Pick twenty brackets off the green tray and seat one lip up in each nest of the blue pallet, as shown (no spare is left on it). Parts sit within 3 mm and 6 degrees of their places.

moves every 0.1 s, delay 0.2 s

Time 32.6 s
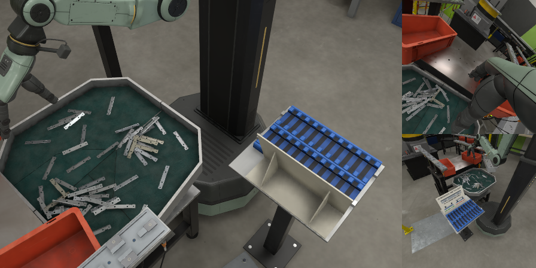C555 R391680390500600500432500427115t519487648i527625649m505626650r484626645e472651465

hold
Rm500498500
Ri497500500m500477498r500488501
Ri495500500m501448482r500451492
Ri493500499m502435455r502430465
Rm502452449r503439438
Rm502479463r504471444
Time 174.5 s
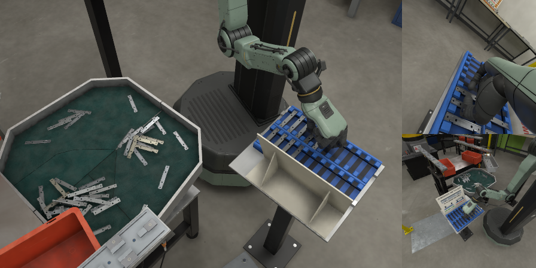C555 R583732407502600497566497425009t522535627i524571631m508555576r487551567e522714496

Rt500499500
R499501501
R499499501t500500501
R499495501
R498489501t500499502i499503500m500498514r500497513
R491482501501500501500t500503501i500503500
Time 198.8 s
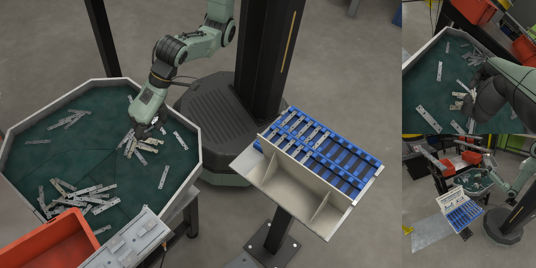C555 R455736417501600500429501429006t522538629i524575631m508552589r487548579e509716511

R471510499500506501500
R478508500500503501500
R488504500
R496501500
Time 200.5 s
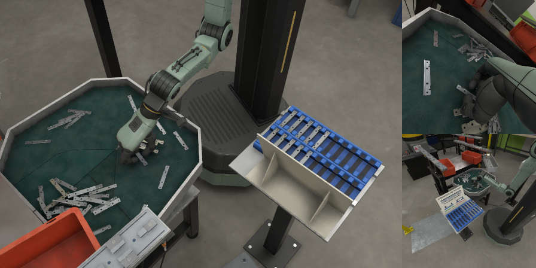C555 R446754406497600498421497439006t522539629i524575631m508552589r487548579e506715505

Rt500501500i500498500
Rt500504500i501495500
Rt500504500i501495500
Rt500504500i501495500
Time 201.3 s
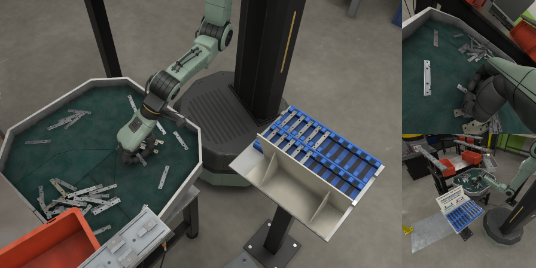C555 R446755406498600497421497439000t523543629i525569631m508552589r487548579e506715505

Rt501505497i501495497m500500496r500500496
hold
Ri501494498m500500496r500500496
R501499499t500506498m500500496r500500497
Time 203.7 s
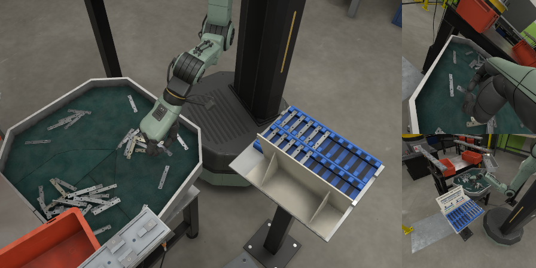C555 R468736404497600497431496428000t522542629i524568631m508554576r487551567e508715505

R546485510500482499500
R545487510501482499500
R545489509501481499500
R544492509501481499500
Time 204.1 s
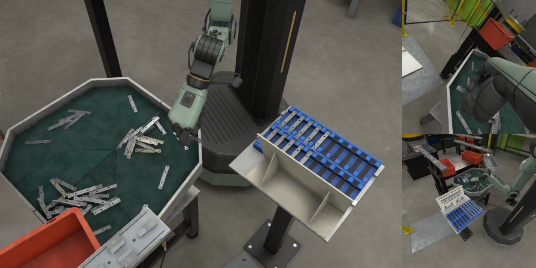C555 R492728409497600496455495411000t522542629i524568631m508554576r487551567e511716513

R543493509500482498500
R543494509500482498500
R543495509500481499500
R543497507501481499500
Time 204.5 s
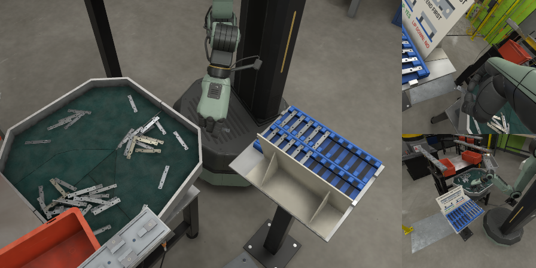C555 R511724413499600496482496402000t522542629i524568631m508554576r487551567e511716518

R543497506501481499500
R544497504500481499500
R544498502500482499500
R545498499500482498500
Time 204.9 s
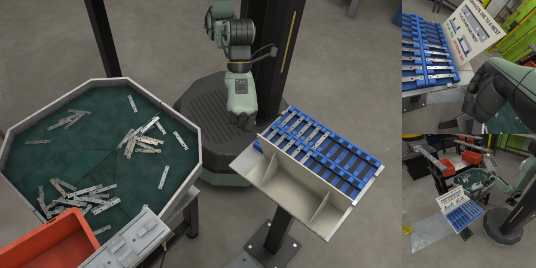C555 R530723416500600496511496401000t522542629i524568631m508554576r487551567e511716518

R546498496501481498500
R547499493501481499500
R547500490500482499500
R548499486500482499500
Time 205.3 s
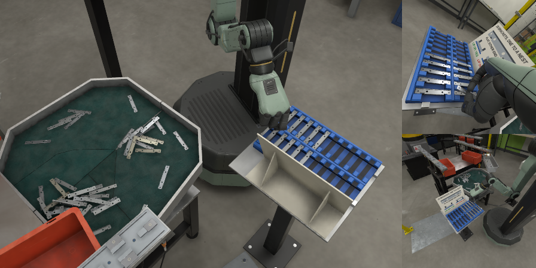C555 R548722416501600497534497406000t522542629i524568631m508554576r487551567e512716512

R549499484500482499500
R548500483500483499500
R545501483500486498500
R538505485500489498500
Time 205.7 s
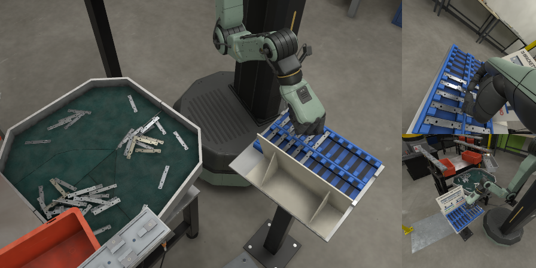C555 R569722410501600498558498419000t522542629i524568631m508554576r487551567e518715500

R531510488499493499500
R524513492499496499500
R517513494
R508508496
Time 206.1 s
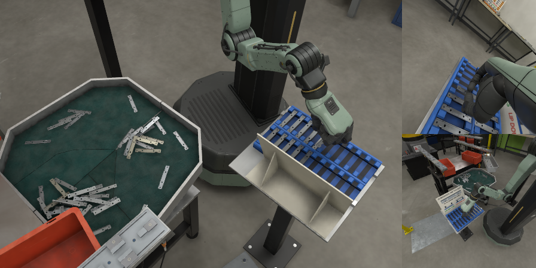C555 R585726404502600498569497428000t522542629i524568631m508554576r487551567e525712490

R502503499
hold
hold
R500504500501500499500
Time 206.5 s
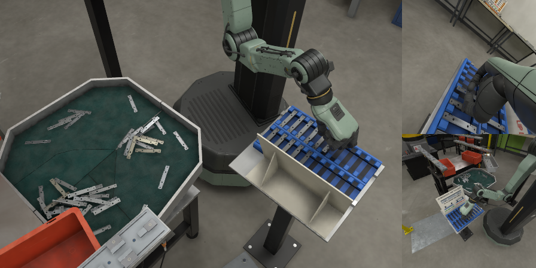C555 R589729403503600498570497429000t522542629i524568631m508554576r487551567e526711490

R500508499502499498500
R500508499
R499506500
R500504500
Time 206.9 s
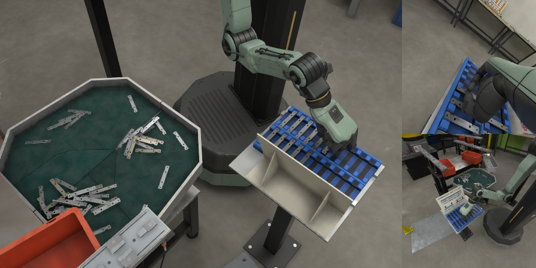C555 R589731403504600500571497429000t522542629i524568631m508554576r487551567e525712490

R500503500t502504498i501496497
Rt500501499i500499499
Rt500499500i500501500
hold
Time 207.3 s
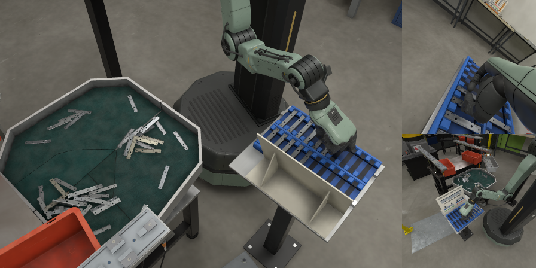C555 R589732403505600500571496429000t522542629i525568631m508554576r487551567e525712490

Rt500498500i500501500
Ri500502500
Rt500495501i500503500
Rt500495501
Rt500494501
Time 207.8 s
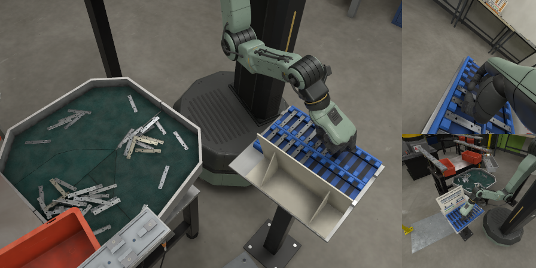C555 R589732403505600500571497429001t522542628i524569631m508554576r487551567e525712490

Rt500494502
hold
hold
hold
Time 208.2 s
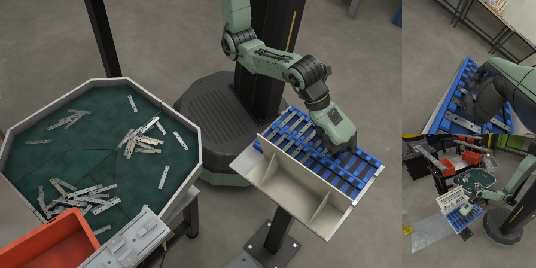C555 R589732403505600500571497429006t522538628i524572631m508554576r487551567e525712490

R499497501t500496502
R498491502t500495502i500502500
R492483503500500502500t500498501i499502500m500500501r500500501
R483478505500501505500t500503500i499502500m500499506r500498506
R470481508500502504500t500505499m500499507
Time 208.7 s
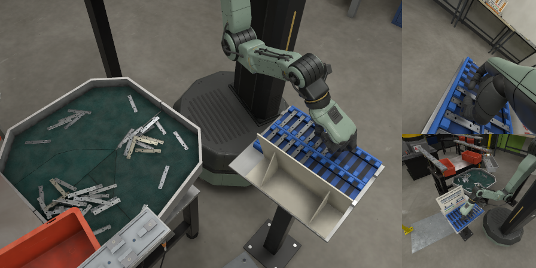C555 R588730403504600500571497429010t522534630i524572631m508554576r487551567e525712490

R460488512500503501500m500500507r500499506
R453494514500505500500m500500507r500499507
R450498514501507500500m500499506
R449500514501507501500m500499505r500499504
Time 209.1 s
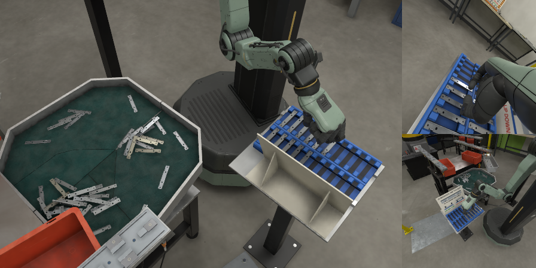C555 R576723407500600499569499427007t522538629i524574631m508553583r487549573e522713492

R449501513501507501500m500500502r500500502
R448501511501508501500m500500501
R447501508501509501500
R447502503500509501500
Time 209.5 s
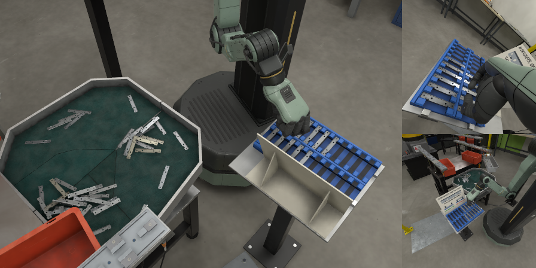C555 R553722413501600499560499420006t522538629i524574631m508553589r487548579e514715502

R448502499500509501500
R447502496501509501500
R447502493501509501500
R448502489500510501500
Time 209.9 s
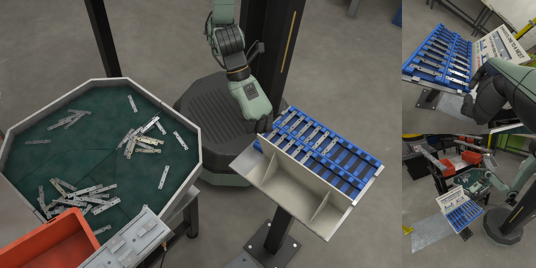C555 R530723414501600499549499413006t522538629i524574631m508553589r487549580e511716508

R449502486500510501500
R449502484500510502500
R450502482500510502500
R450503481500510501500
